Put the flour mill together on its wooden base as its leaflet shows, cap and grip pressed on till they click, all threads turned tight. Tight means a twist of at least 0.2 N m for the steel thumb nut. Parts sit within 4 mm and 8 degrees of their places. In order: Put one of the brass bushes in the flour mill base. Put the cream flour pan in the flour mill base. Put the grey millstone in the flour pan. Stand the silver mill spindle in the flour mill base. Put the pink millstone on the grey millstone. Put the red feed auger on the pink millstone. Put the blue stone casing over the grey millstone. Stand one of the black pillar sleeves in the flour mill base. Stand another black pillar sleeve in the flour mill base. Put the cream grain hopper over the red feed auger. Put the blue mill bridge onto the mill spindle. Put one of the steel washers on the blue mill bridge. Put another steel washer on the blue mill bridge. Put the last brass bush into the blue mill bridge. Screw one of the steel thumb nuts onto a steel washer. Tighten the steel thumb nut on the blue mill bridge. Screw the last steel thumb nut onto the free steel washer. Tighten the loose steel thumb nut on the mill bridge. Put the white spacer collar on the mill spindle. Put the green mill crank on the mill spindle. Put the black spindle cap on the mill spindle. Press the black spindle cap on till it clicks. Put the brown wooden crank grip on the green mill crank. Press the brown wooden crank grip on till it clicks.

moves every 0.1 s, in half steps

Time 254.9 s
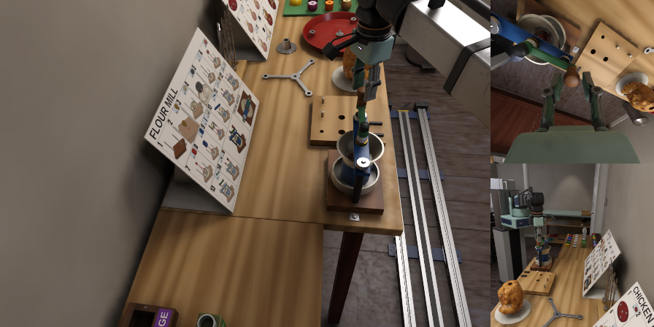C549 R551636414500600497466503594036e560582392

hold
hold
hold
hold
R500500500502500501464
hold
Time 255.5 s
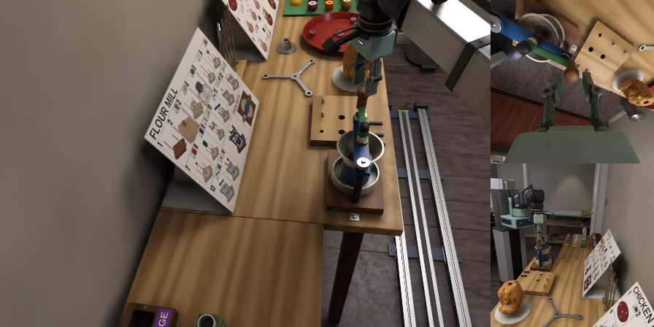C549 R551634414500600499466501594036e560580391

hold
hold
hold
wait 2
R500506500
R500514500
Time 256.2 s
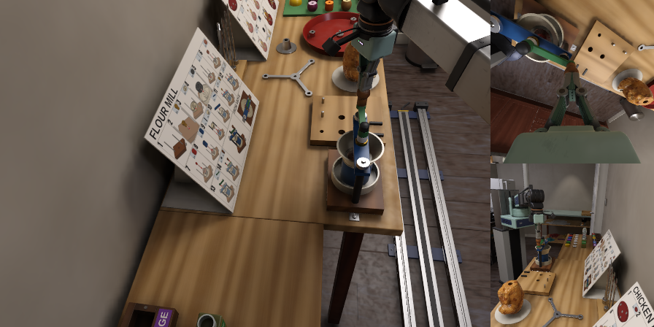C549 R551634414500600500466500594000e560580391

R500520500
R500522500
R500528500
R500532500498500499500
R500532500
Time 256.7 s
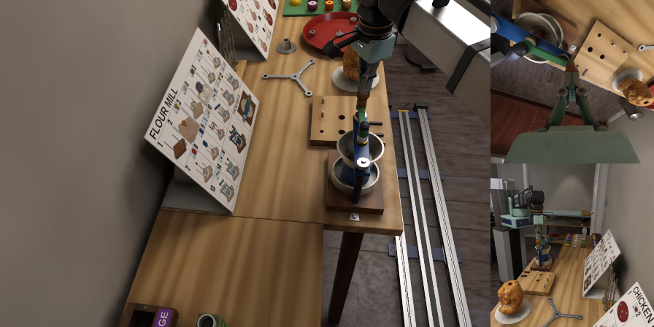C549 R551635414500600501466499594000e560582391

R498530499
R498518499
R499506498
R499502498
hold
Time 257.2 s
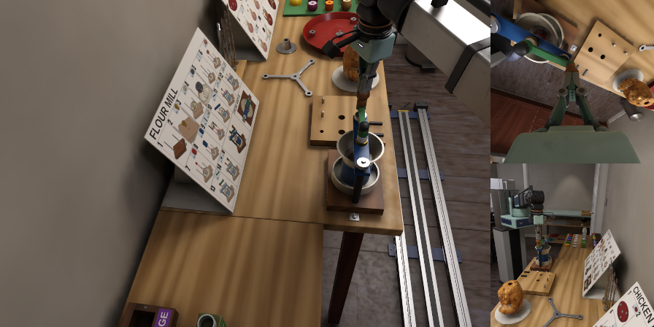C549 R551635414500600500466500594000e560581391

R500504500
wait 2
R497484489500500500524
R495468472
R489468433
R484486400
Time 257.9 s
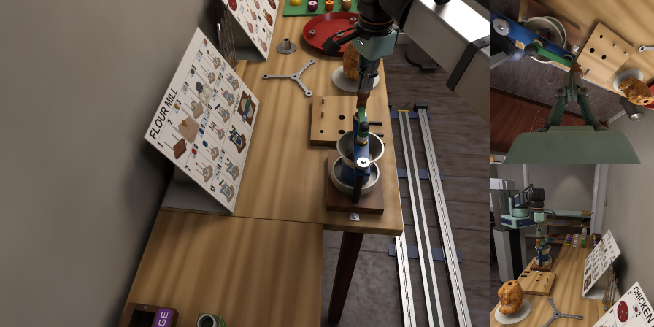C549 R550631410500600500466500594011e559578387

R480520385
R481544393
R489558427
R494556461
R497538487
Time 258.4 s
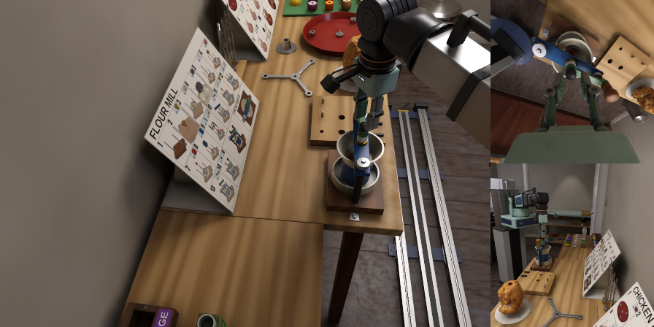C549 R547638391500600500466500594030e558585368

R499520498
hold
hold
hold
R500500500500500500481
hold
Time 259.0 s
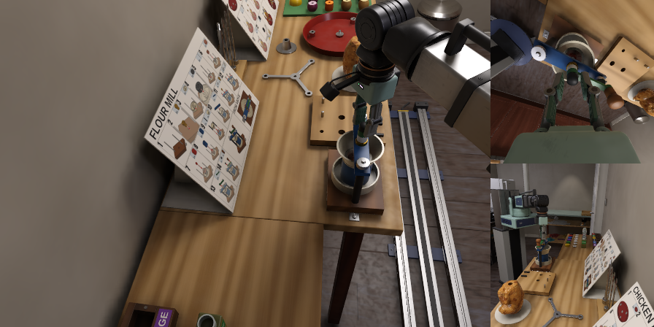C549 R547641391500600500466500594029e558587368

hold
hold
hold
hold
R500498500
R500496500
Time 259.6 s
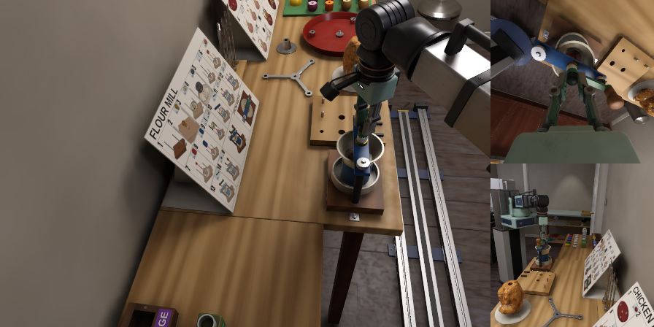C549 R547641391500600500466500594019e558587368

R500494500
R500492500
R500492500
hold
hold
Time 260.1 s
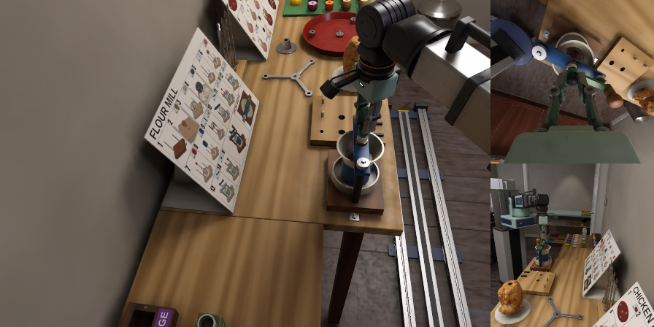C549 R547640391500600500466500594019e558586368

hold
R500504500
R500508500
R500508500
hold
hold
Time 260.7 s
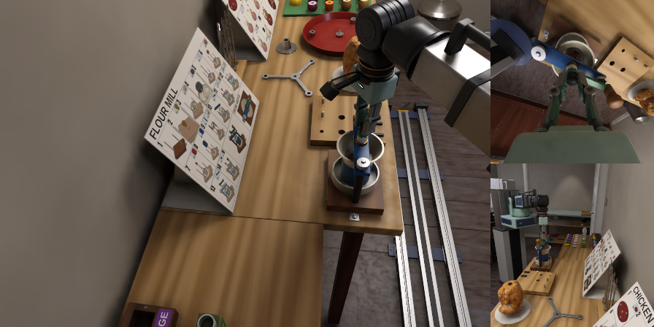C549 R547641391500600500466500594019e558587368

hold
R500500500500500500521
hold
hold
hold
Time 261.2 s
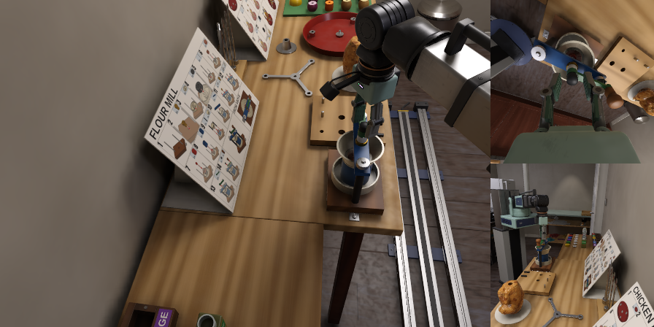C549 R547641391500600500466500594040e558587368

R500498500
R500480500
R500462506
R506448531
R510448561
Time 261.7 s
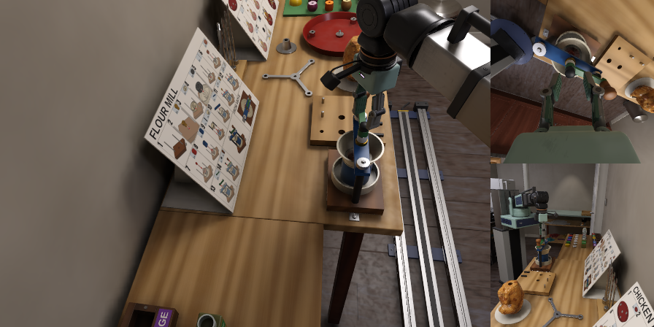C549 R547636392500600500466500594040e558582369

R515464589
R518482602
R517508596
R515528581
R509542550
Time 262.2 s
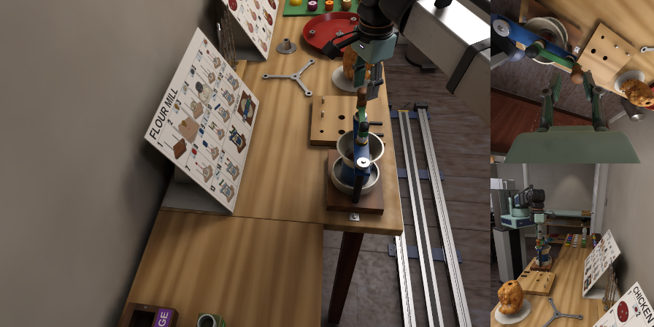C549 R550634411500600500466500594040e559580388

R503542526
R500530506
R500514500
hold
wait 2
R500500500500500500481
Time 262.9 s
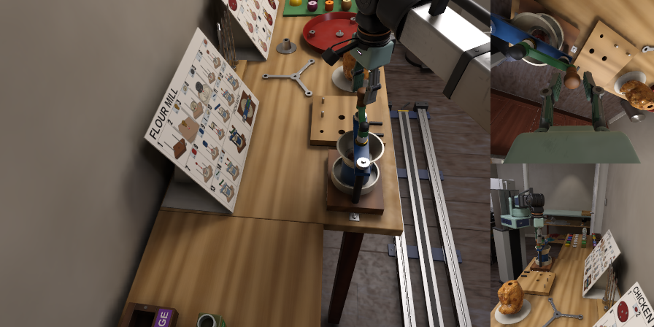C549 R551639414500600500466500594040e560585391

hold
hold
hold
hold
hold
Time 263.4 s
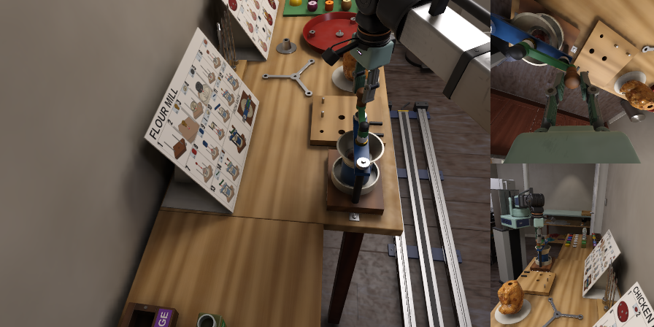C549 R551639414500600500466500594027e560585391

R500500500500500500491
hold
R500498500
R500496500
R500494500
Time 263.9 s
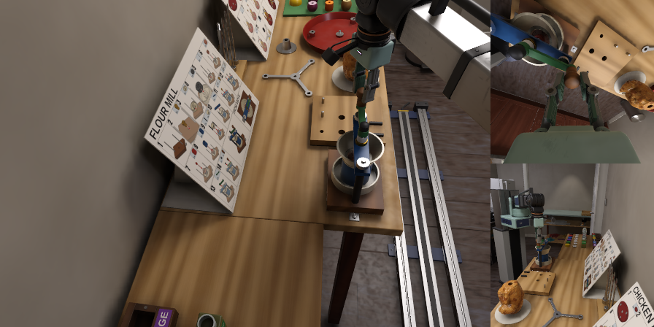C549 R551639414500600500466500594027e560584391

R501490498
hold
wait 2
R500498500
hold
hold
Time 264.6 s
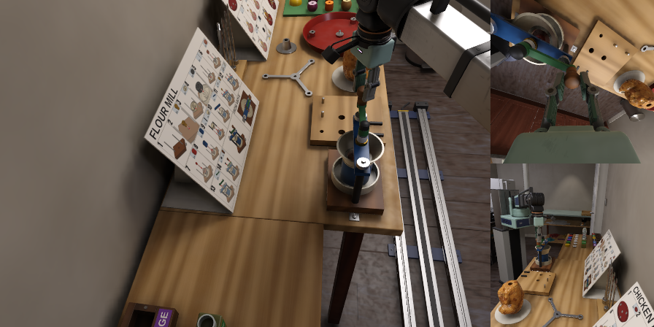C549 R551638414500600501466500594027e560584390

R499498496507500498500
R498498491513500497500
R498500493509500498500
R501502498500500500500
R501506502
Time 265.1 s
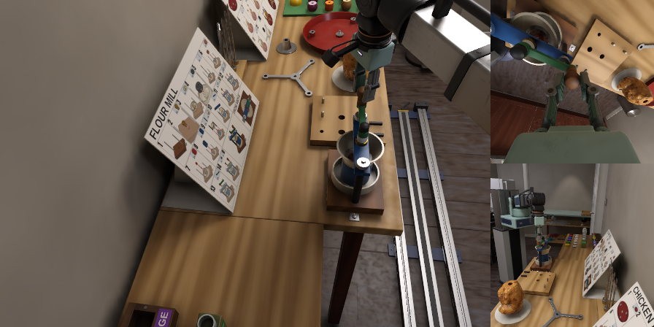C549 R551638413501600505466496594027e559584387

hold
hold
hold
R500500500500500500519
hold
hold
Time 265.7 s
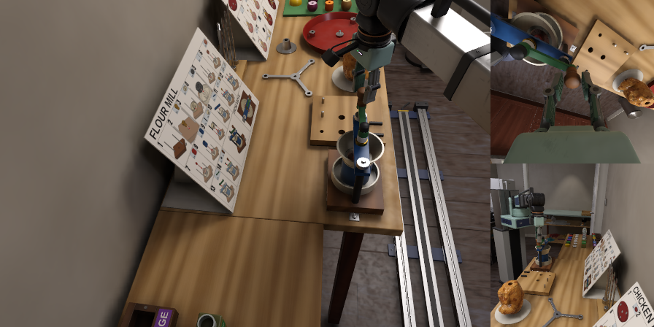C549 R551638413501600503466497594043e560584388

hold
hold
hold
R500490500
R500472500
R502452494
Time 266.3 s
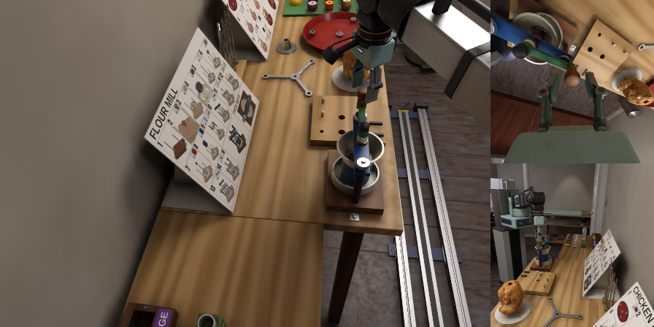C549 R551636413501600504466497594046e560583388

R507438483
R512428472
R517420461
R519424460
R516436463
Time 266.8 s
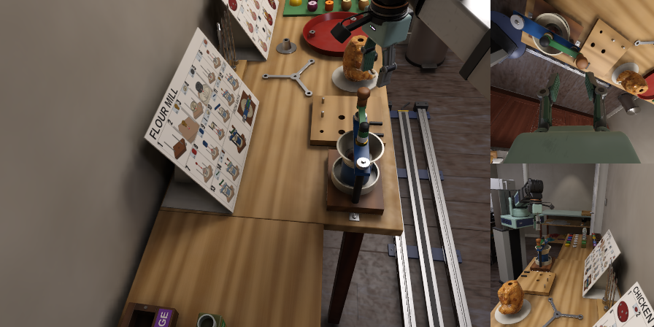C549 R553622408501600504466497594046e562570383

R511456474
R506476485
hold
hold
hold
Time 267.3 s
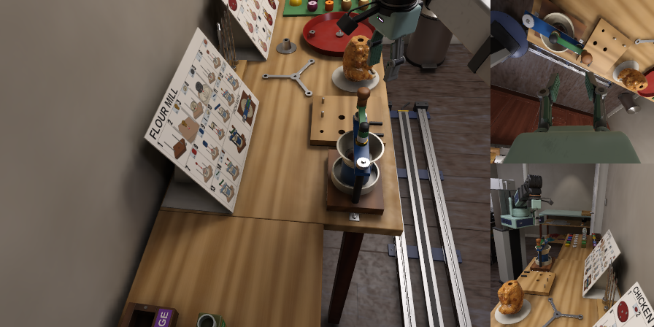C549 R555616404501600504466497594046e563565379

hold
hold
hold
hold
hold
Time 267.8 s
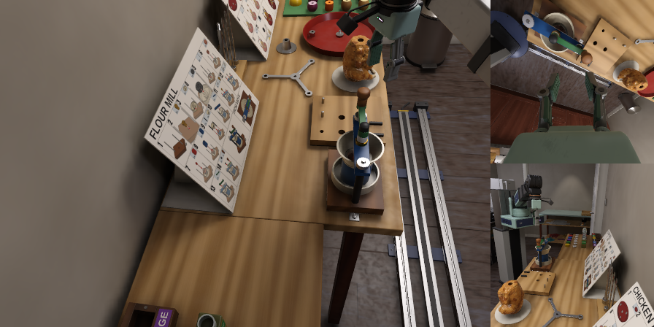C549 R555616404501600503466497594046e563565380

done
